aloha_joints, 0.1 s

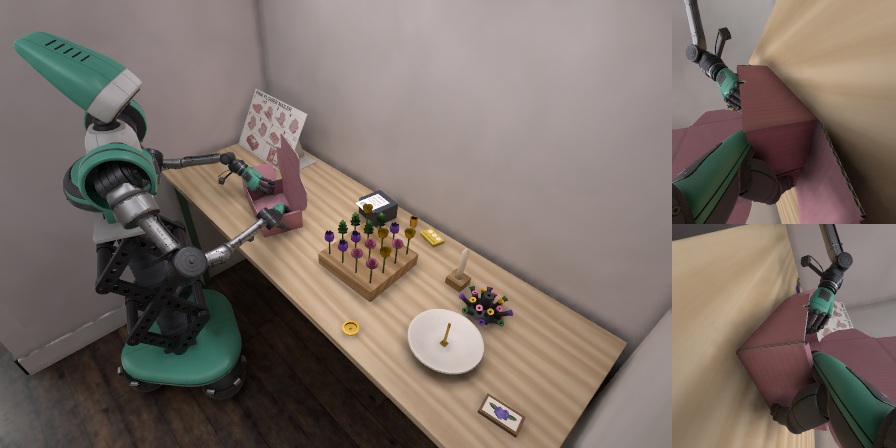R joints 27 46 -43 97 81 -38 -86, 507 -124 25, 58 12 -81, -6 99 10, 17, tips 15 29 125, 21 59 125, 4 63 125, -13 60 122, -27 62 109. L joints 8 28 -21 104 53 -45 -93, 511 119 29, 75 0 -66, 3 100 4, 0, tips 12 -37 124, 23 -49 124, 3 -49 124, -12 -49 121, -27 -49 109. Torso joints 314. Base. Camera 201 -1302 1026, 31 70 -64, 91 -41 -1
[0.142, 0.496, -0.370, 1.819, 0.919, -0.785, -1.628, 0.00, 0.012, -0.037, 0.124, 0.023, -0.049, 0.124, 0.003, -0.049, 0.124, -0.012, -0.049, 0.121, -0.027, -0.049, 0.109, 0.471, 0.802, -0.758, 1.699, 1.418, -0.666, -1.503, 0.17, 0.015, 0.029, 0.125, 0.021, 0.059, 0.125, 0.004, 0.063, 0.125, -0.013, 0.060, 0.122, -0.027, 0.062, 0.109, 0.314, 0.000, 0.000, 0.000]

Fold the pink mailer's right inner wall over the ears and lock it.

[0.145, 0.491, -0.377, 1.786, 0.935, -0.764, -1.658, 0.00, 0.019, -0.065, 0.111, 0.020, -0.038, 0.119, 0.005, -0.042, 0.121, -0.012, -0.046, 0.120, -0.027, -0.048, 0.108, 0.461, 0.812, -0.750, 1.674, 1.530, -0.648, -1.631, 0.00, 0.018, 0.054, 0.115, 0.021, 0.050, 0.121, 0.004, 0.059, 0.123, -0.013, 0.060, 0.122, -0.027, 0.062, 0.109, 0.314, 0.000, 0.000, 0.000]
